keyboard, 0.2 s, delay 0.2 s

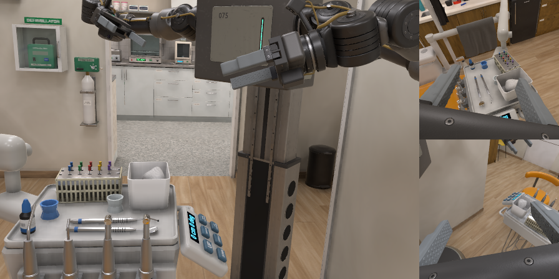R -241 4 1162, 67 35 -65, -56 -32 -76, 110. L 45 63 670, -93 34 13, 26 36 90, 77. Camera 346, 1 26 97, 100 -4 0

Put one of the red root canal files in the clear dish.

L> a40 f15 w17 i3 q5 l6 x66
